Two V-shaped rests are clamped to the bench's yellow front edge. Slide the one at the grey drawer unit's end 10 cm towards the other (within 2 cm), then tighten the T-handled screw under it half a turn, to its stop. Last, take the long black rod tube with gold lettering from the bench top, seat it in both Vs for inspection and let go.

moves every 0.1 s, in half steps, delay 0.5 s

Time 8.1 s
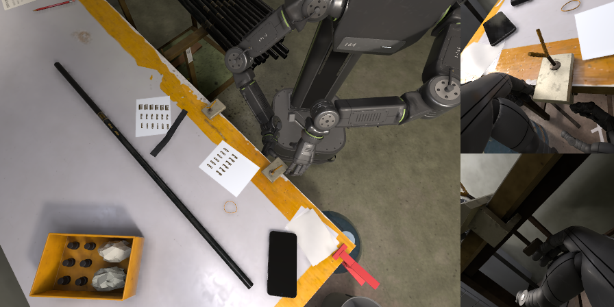C568 R541718322549500413413501451043t513512605i517567605m503567605r490567602l477569591e508676420 L549690324483597519516484597080t513510603i518411604m503410605r489410602l476412586e637636346

R486498493i501504501 Li500508502
R486498490500494500500i501506501 Li501509502
R488496489500494500500i501509501 Li501510502
R489496488500492500500i500511501 Li500511503
R493496486500492500500i500514501 Li500513503
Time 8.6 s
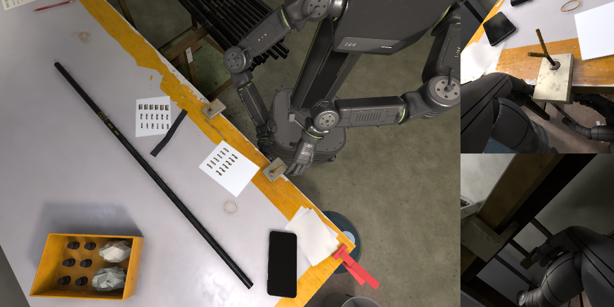C568 R536717318550500414414501450041t513512605i517564605m503567605r490567602l477569591e507675419 L549690324483597519516484597080t513511603i518411604m503410605r489410602l476412586e637636346

R493496483500492500500i501517501
R497496481500492500500i501520501 Li501511502
R501496480500492500500i501523501
R505496479499492503500i501524501
R510498486501492502500i500509500 Li501512503
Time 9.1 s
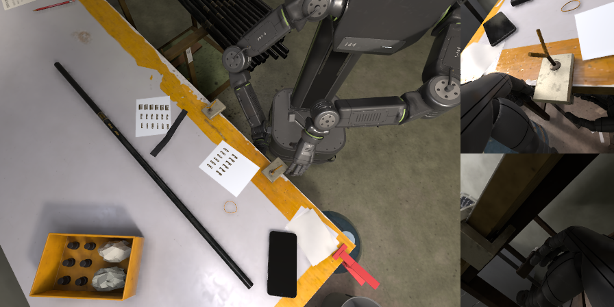C568 R534717316555500416416501445038t513512605i517558604m503567605r490567602l477569591e505673418 L549690324483597519516484597080t513511603i518413605m503410605r489410602l476412586e637636346

R510496490500492500500i499493501 Li500511503
R513498494500492500500i499488501 Li500510502
R510498493i500489500 Li500509501
R494498495500496500500 Li500507501
R475498495
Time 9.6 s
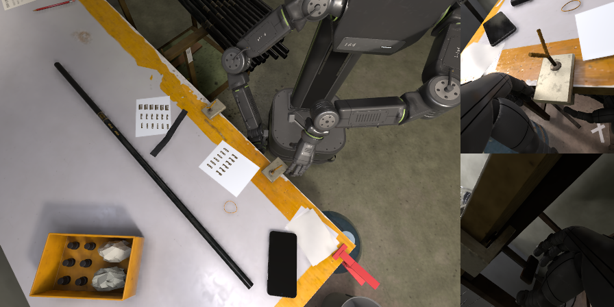C568 R533717313559500420420501441048t513512605i518577605m503567605r490567602l477569591e505672415 L549690323483597519516484597080t513511603i518415605m503410605r489410602l476412586e637636346

R462498494i500497500 Li501507502
R458498495i500499500
R461498495 Li500507501
R459496494i500501500 Li500505500
R464496490t500511500 Li500501500
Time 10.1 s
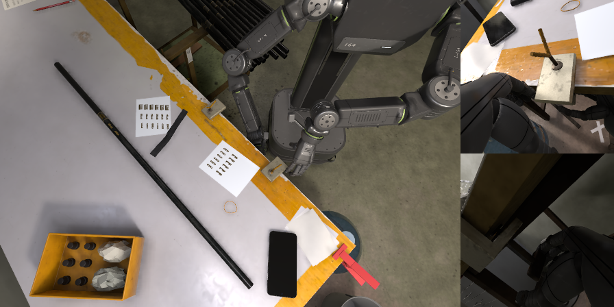C568 R535717311563500422422501437044t513512605i518569606m503567605r490567602l477569591e506672413 L549690323483597519516484597080t513511603i518418606m503410605r489410602l476412586e637636346

R467496486t500517500 Li500494499
R469498482t500524500 Li500489498
R469498480t500529499 L502500499i500490498
R469496480t500535499
R470494477t499541497
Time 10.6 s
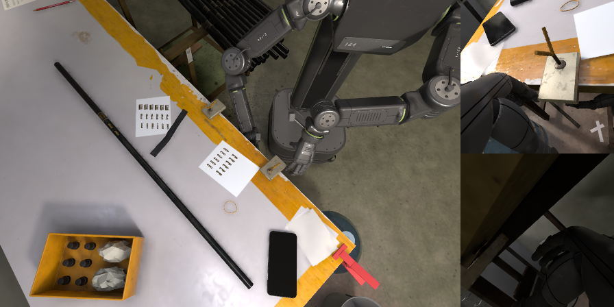C568 R527717310564500423423501436056t513498604i518567606m503567605r490567602l477569591e504671412 L550690324482597519516484597080t513511603i518423607m503410605r489410602l476412586e637636346

R469494475t499545496 L498502497
Rt499547496
R477496477t499549495
Rt499547494 Li500498499
Rt499544493
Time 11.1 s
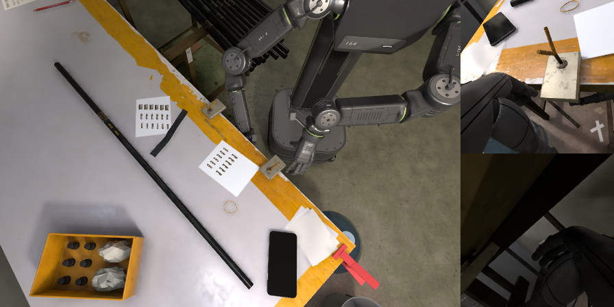C568 R524717309564500424424501436067t514488602i518567606m503567605r490567602l477569591e505670411 L550690324482597519517484597080t513511603i518412605m503410605r489410602l476412586e637636347

R493496476498506501500t499545493 Li501497499
Rt500546492
Rt499547492
L498502497i500499500
R490496475
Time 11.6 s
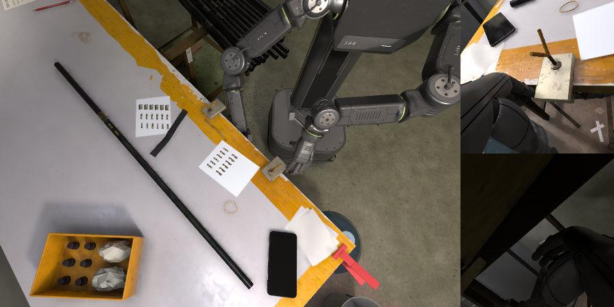C568 R521717309565500424424501435061t513494604i518567606m503567605r490567602l477569591e504669410 L549690325483597519516484597080t513511603i517413605m503410605r489410602l476412586e636636346

R488498472
R488498472
Rt498547491 L501504494
Rt498548491
hold
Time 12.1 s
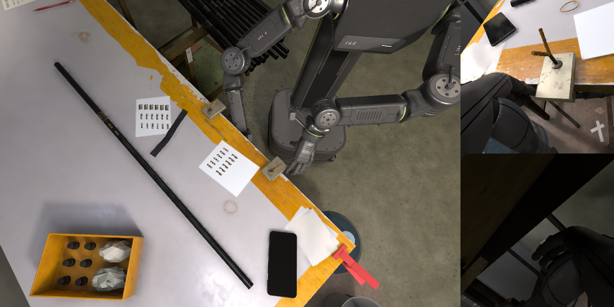C568 R521717309566500425425501434060t512495604i518567606m503567605r490567602l477569591e504669410 L550690325483597519516484597080t513511603i518410604m503410605r489410602l476412586e637636346

L499504496
Rt498548491
hold
Rt497548491
hold
hold
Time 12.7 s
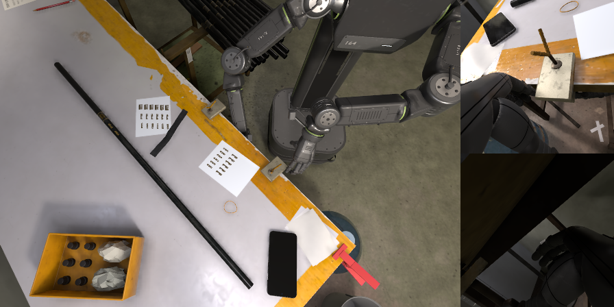C568 R521717309566500425425501434060t512495604i518567606m503567605r490567602l477569591e504669410 L550690325482597519517484597080t513511603i518410604m503410605r489410602l476412586e637636346

R488498472t497548491
hold
hold
hold
Rt497548491
hold
Rt496548491
hold
hold
Rt496549491
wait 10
R492498474 L502502492
R505498487 L513490479
R523500501t496549490e500504507 L526472463
R534500525 L538446445
R538502549 L544424436
R528508570507502500500 L546410432e538436481
R515514589515498497500t498523493 L546402435
R508512601525496495500t500509497 L545400438
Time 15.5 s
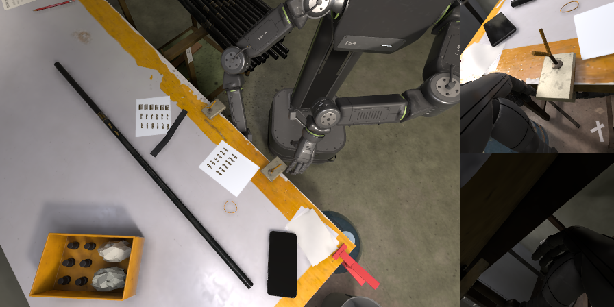C568 R521716309566500425425501434060t510495604i518567606m503567605r490567602l477569591e504669410 L550689325482597519517484597080t513511603i518410604m503410605r489410602l476412586e637635346

R510508607534494494500t504481508 L547398441e524430493
R510498600542492494500t505473509 L548398439e521432498
R509486591544490494500t505479506i500497500m500497500r500497500l500498500 L548400436e517432503
R509472581545486496500t503486502i499500500m500500499r500501500l500501500 L545400435e509442506
R511458573544484497500i500501500m500501500r500501500 L544404436e502442511
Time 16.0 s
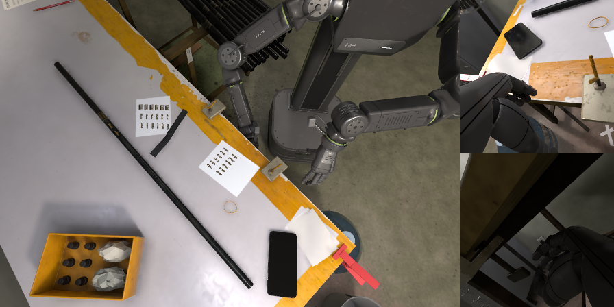C568 R528717317564502424424503436018t506536597i518567606m503567605r490567602l477569591e500666418 L558676312483596520516483597080t513511603i518410604m503410605r489410602l476412586e645625342

R514446568542480498500t501496500 L539416447e494454509
R518438563540476499500 L531434460e492466510
R523432559539472500500 L519460478
R527430554536468502500 L510482490
R526430550532464505500
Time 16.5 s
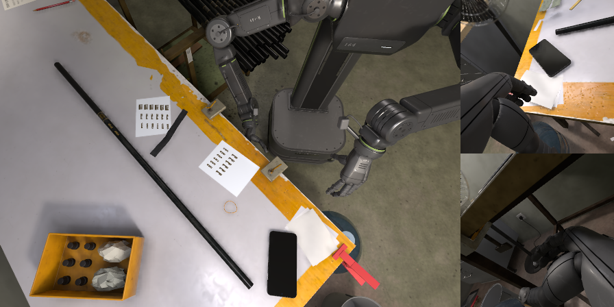C568 R529718338568519429427524436037t511516604i518566606m503566605r490566602l477568591e491649428 L567655299483597520517483597080t513511603i518410604m503410605r489410602l476412586e650611342

R524432546529462504500
R521436541528460505500
R515442540526460509500
R507448539525460512500
R496452537523460513500
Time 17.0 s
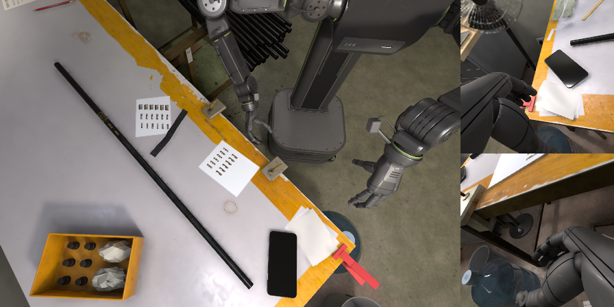C568 R533706354579539452438546436044t513511605i518567606m503568605r490568602l477570591e487624431 L574640289483596520517483597080t513511603i518410604m503410605r489410602l476412586e650604343

R484454533522460514500
R470454527521462517500
R455454519519462521500
R445456511517466522500
R456470506511476517500
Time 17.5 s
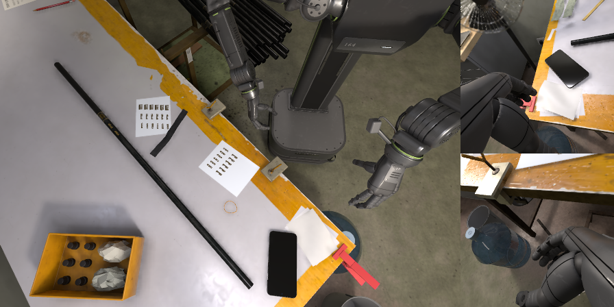C568 R536694364585550485454557431044t513511605i518567606m503568605r490568602l477570591e489606436 L574640289483597519517483597080t513511603i518410604m503410605r489410602l476412586e650604343

R475484502
hold
R501498502500498500500
R503498501
hold
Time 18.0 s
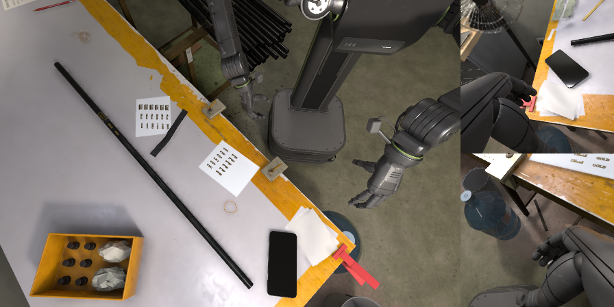C568 R529685370577561516466562430044t513511605i518567606m503568605r490568602l477570591e491601441 L574640289483597519517483597080t513511603i518410604m503410605r489410602l476412586e650604343

hold
R464484493502492511500
R425468486505482521500
R393456474506478530500
R384456468503482529500
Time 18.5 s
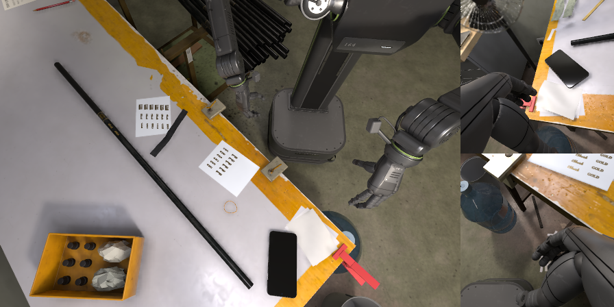C568 R525683371574564522467563429044t513511605i518567606m503568605r490568602l477570591e491600441 L574640289483597519517483597080t513511603i518410604m503410605r489410602l476412586e650604343

R384458460499486530500
R383460456493490529500
R385462455490494528500
R384464453487498528500
R384466453485502527500
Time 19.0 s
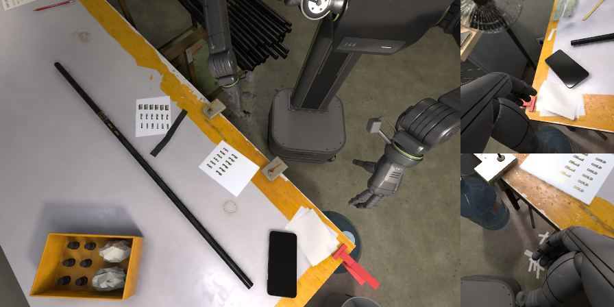C568 R517680369568568527467561428044t513511605i518567606m503568605r490568602l477570591e491601441 L574640289483597519516483597080t513511603i518410604m503410605r489410602l476412586e650604343

R381470453483504528500
R380474456480506528500
R380478456477508527500
R380482456476510528500
R379486457474512530500
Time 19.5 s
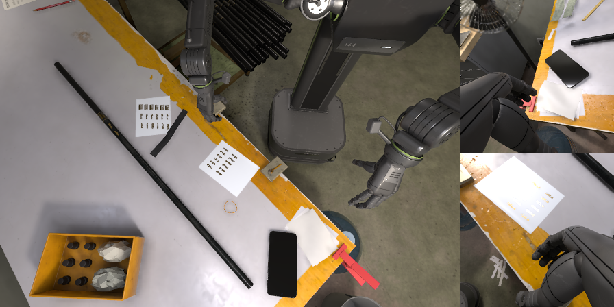C568 R489671359548582530461551423044t513511605i518567606m503568605r490568602l477570591e489606437 L574640289483597519516484597080t513511603i518410604m503410605r489410602l476412586e650604343

R378494462474514530500
R377502465473516531500
R381512467471516532500
R384520468470516535500
R392530469471518536500
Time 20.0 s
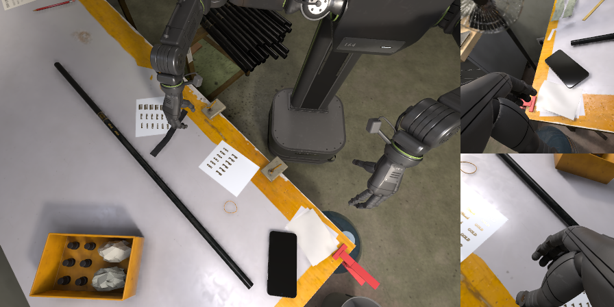C568 R465666349534592518451533420044t513511605i518567606m503568605r490568602l477570591e487616431 L574640289483597519516484597080t513511603i518410604m503410605r489410602l476412586e650604343

R400538471474518540500
R414544474476518540500
R425546476479516541500
R445540479484514537500
R463532484490510531500
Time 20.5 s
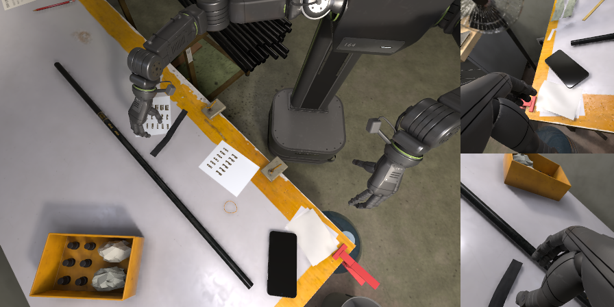C568 R438667341515599496438506422044t513511605i518567606m503568605r490568602l477570591e487630422 L574640289483597519516484597080t513511603i518410604m503410605r489410602l476412586e650604343

R482518491494506519500
hold
R500500500498502504500
hold
hold
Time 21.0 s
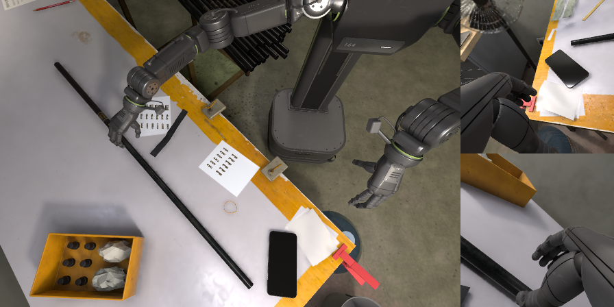C568 R416676334484596478432473432044t513511605i518567606m503568605r490568602l477570591e489640414 L574640289483597519516483597080t513511603i518410604m503410605r489410602l476412586e650604343

hold
hold
hold
R505496504
hold
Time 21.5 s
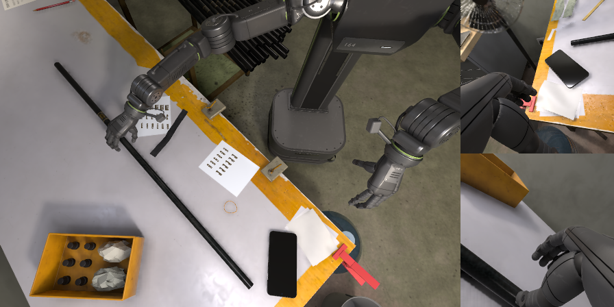C568 R413679332475594476432466435044t513511605i518567606m503568605r490568602l477570591e490642413 L574640289483597519516483597080t513511603i518410604m503410605r489410602l476412586e650604343

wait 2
R500514500502500499500
R496530498503500498500
R497546495505500497500
R499548496
R502542499503500498500
R504528502t500503500i500497500m500497500r500498500l500497500
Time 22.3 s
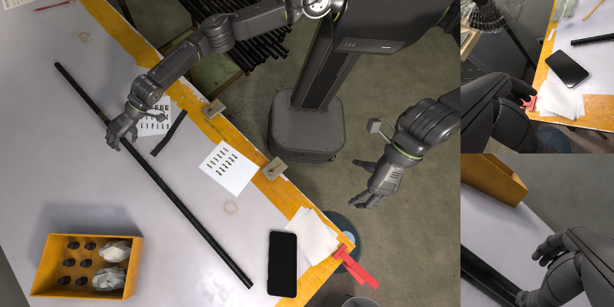C568 R413678332475594476432466435044t513511605i518567606m503568605r490568602l477570591e490642413 L574640289483597519517483597080t513511603i518410604m503410605r489410602l476412586e650604343

R505516504t500506500m500498500
R508512504t500512498i499494499m500497499r500495500l500495500
R506512505501500497500t501518497i499490499m500495499
R507510507502500496500t501514497m500495499r500496500l500497500
R507506507505500494500t501512497i500492498m500494499
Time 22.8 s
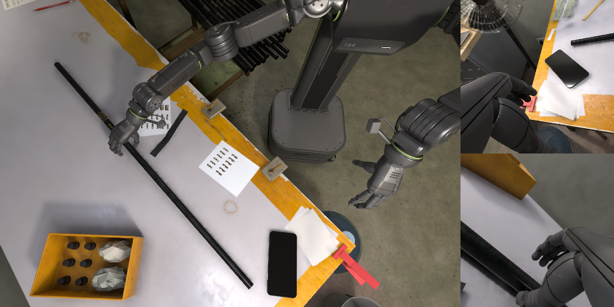C568 R412687331477595479432469434044t513511605i518567606m503568605r490568602l477570591e492645406 L574640289483597519516483597080t513511603i518410604m503410605r489410602l476412586e650604343

R510502508507500493500t499488503i501502500m500499501
R509502506507500493500t499484503m500500501
R509502506507500493500t499482503
Rt499482502
Rt499482502
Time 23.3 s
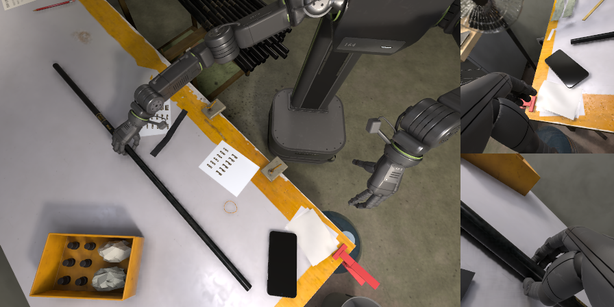C568 R412690332479596479431471434020t513528602i517560605m503562604r490563602l477564591e493646406 L574641289483597519517483597080t513511603i518410604m503410605r489410602l476412586e650604343

Rt499493502r500498500l500497500
R504508502t500502501i499498500m500498500
Rt501510498i499494499m500496499
Rt501517495i499490498m500494498
R501508502t501512497r500495500l500495500
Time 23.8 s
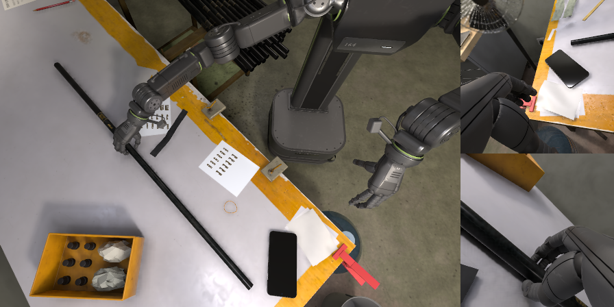C568 R414689333483597484430477433025t513524603i518561605m503561605r490561602l477564591e493645405 L574640289483597519517484597080t513511603i518410604m503410605r489410602l476412586e650604343

R504506502t501513496i500490498m500494499
R505506504r500497499l500497500
Rr500496499l500499500
Ri500489497m500493498
Rr500496499
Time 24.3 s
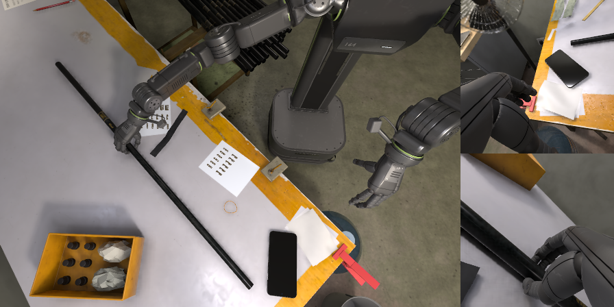C568 R414690333484597484430478433019t513527603i517559605m503559605r490560602l477561591e493645404 L574640289483597519517484597080t513511603i518410604m503410605r489410602l476412586e650604343

hold
hold
R508486504
R513466505
R522438507
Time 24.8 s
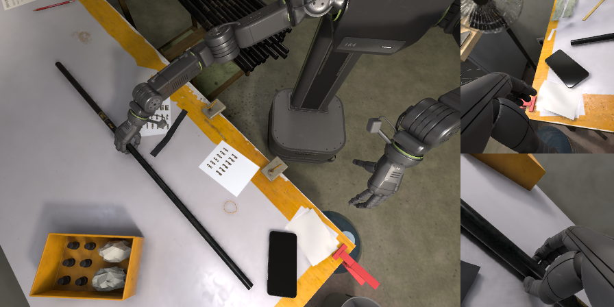C568 R414690333484597484430477432017t513529602i517558605m503559605r489559603l477556591e493645405 L574640289483597519516483597080t513511603i518410604m503410605r489410602l476412586e650604343

R528416510
R542410515
R556416518
R580430521498500501500t499515495i500491498m501496499
R603446524
R624468527e501336562
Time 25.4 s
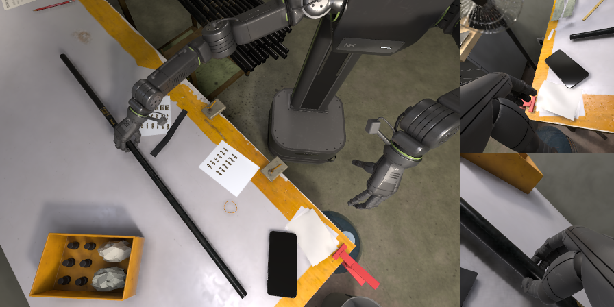C568 R416684334484597485430478433017t514527603i517557605m503557605r489557602l477556591e491644410 L574640289483597519516483597080t513511603i518410604m503410605r489410602l476412586e650604343

R636486529
R635496534502500496500
R631498537
R630496538
R630494535
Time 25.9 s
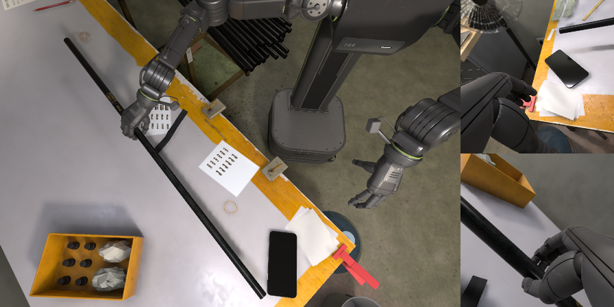C568 R430669337481597484430475433018t514527603i518557605m504557605r489557602l477556591e486626427 L574640289483597519517483597080t513511603i518410604m503410605r489410602l476412586e650604343

R630492535501500497500
R629492533
R629494533
R625498531
R610504527
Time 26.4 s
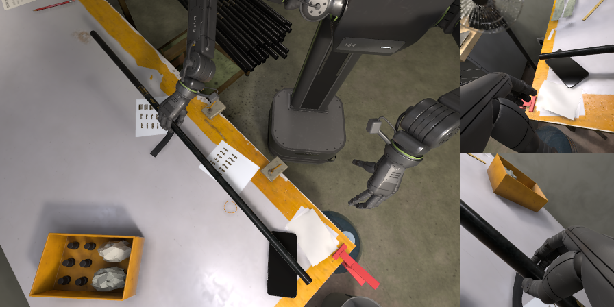C568 R458668344482597485429477433018t514527603i518557605m504557605r489557602l477556591e490602435 L574640289483597520517483597080t513511603i518410604m503410605r489410602l476412586e650604343

R589510521
R566514516
R547514512
R527508508
hold
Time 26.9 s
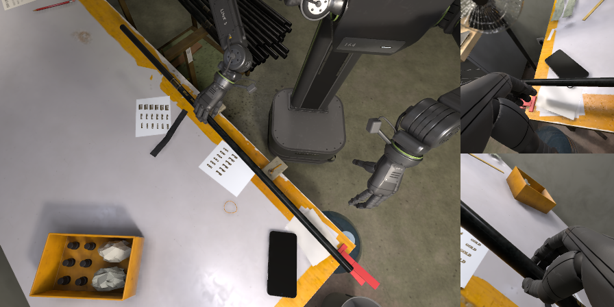C568 R484667350483597485429477433018t514527603i518557605m504557605r489557602l477556591e492598440 L574640289483597519517483597080t513511603i518410604m503410605r489410602l476412586e650604343

hold
hold
hold
hold
hold
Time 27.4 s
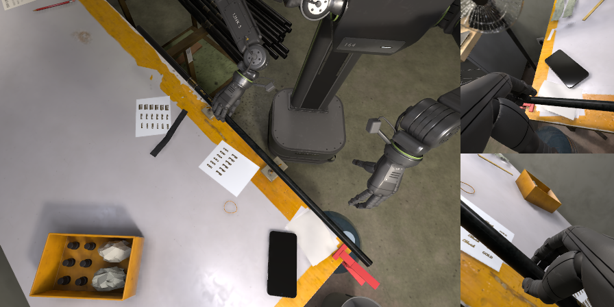C568 R496670353483597485429477433018t514527603i518557605m504557605r489557602l477556591e491601439 L574640289483597519517483597080t513511603i518410604m503410605r489410602l476412586e650604343

R501500502
hold
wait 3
R503502501
R503510501
R501518502
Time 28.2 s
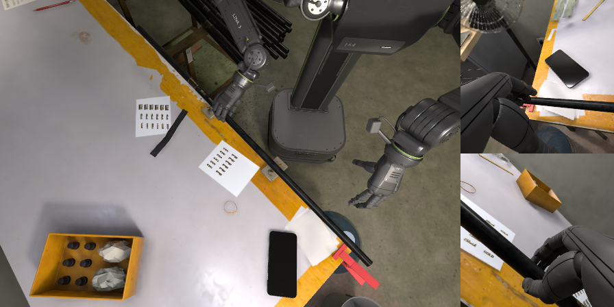C568 R496670353483597485429478433018t514527603i518557605m504557605r489557602l477556591e491601438 L574640289483597519516483597080t513511603i518410604m503410605r489410602l476412586e650604343

R501524502
R501526502
R502526503
R502522503
R503518501
hold
R499508498500502500500
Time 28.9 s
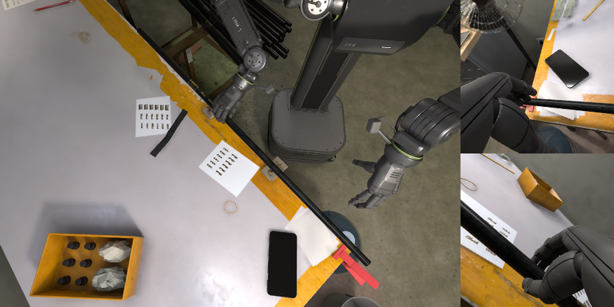C568 R496673353484597485429478433018t514527603i518557605m504557605r489557602l477556591e490603437 L574640289483597519516483597080t513511603i518410604m503410605r489410602l476412586e650604343

R497504499
Rt499517494i499493498r501499500
hold
R500498500
hold
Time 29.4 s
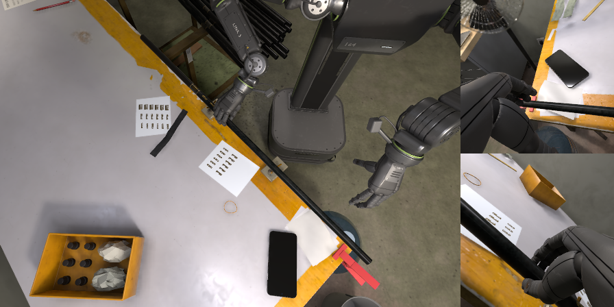C568 R497677353483597485429477433017t514526604i518556605m504556605r489556602l477556591e489606436 L574640289482597519517484597080t513511603i518410604m503410605r489410602l476412586e650604343

hold
hold
R501498502
hold
hold
hold
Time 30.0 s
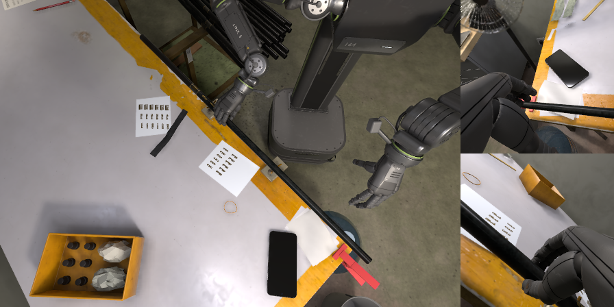C568 R497677353483597485429478433017t513526604i517556604m504556605r490556602l477556591e489606436 L574640289483597519517483597080t513511603i518410604m503410605r489410602l476412586e650604343

R501498502
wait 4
Rt500510497i500496499m500498499r500499500
Rt500501500i500499500m500499500r500499500
Rt500499500i500501500m500501500r500501500l500501500
Rt500499500i500502500m500502500r500502500l500502500
Rt500499500i500502500m500503500r500503500l500503500
Rt500498500i500503500m500503500r500503500l500504500
Rt500492500i500506500m500505500r500506500l500508500
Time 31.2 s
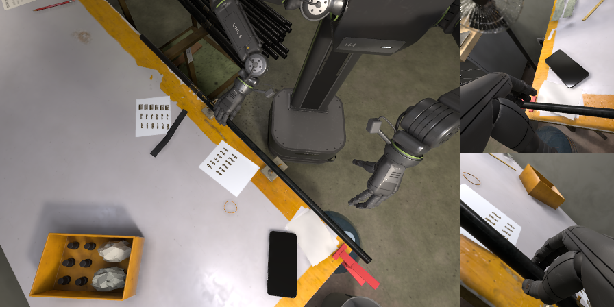C568 R497677353483597485429478434018t513526604i517557605m504557605r490557602l477556591e489606436 L574640289483597519517483597080t513511603i518410604m503410605r489410602l476412586e650604343

Rt500492500i500504500
Ri501502500
hold
R501492502t500496500i501503500m500503500r499503500l500503500
R500480500
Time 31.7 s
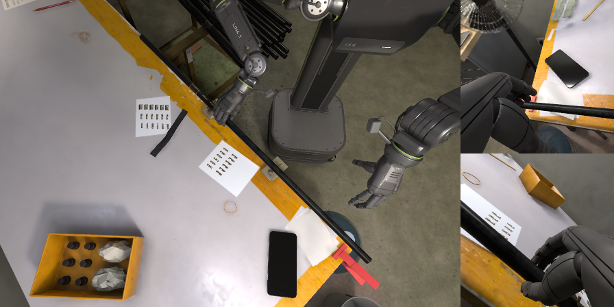C568 R496677353483597485429478434025t513523604i517560605m504560605r490560602l476560592e489606436 L574640289483597519517483597080t513511603i518410604m503410605r489410602l476412586e650604343

R492462496t500495500i500505500m500505500r500504500l500504500
R482442484r500503500
R465430470l501502500
R447430454
R440438447
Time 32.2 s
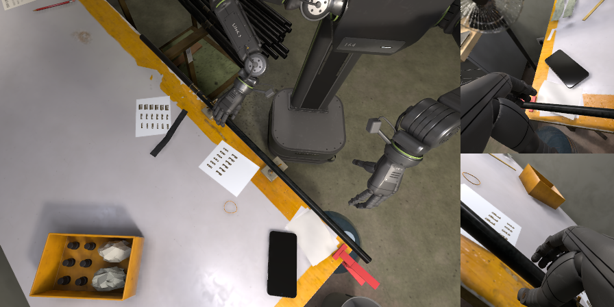C568 R496677353484597485429478434038t513514604i518565605m504565605r490566602l476567592e489606436 L574640289483597519516483597080t513511603i518410604m503410605r489410602l476412586e650604343

R446452452
R460466466
R480480482
hold
hold
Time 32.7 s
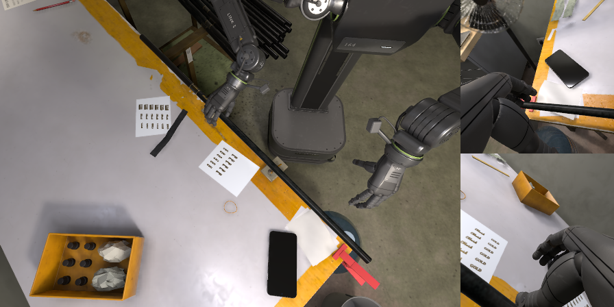C568 R491666348484598485429478433046t513510604i518568605m504569605r489569602l477571592e490602438 L574640289483597519516483597080t513511603i518410604m503410605r489410602l476412586e650604343

hold
hold
hold
hold
hold
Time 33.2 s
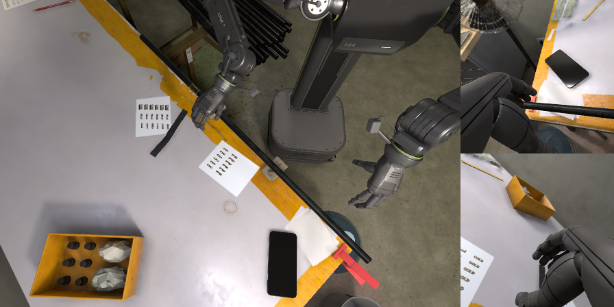C568 R483659341484598485429478433046t513510604i518568605m504569605r489569602l477571592e489605436 L574640289483597519516483597080t513511603i518410604m503410605r489410602l476412586e650604343

hold
hold
hold
hold
hold
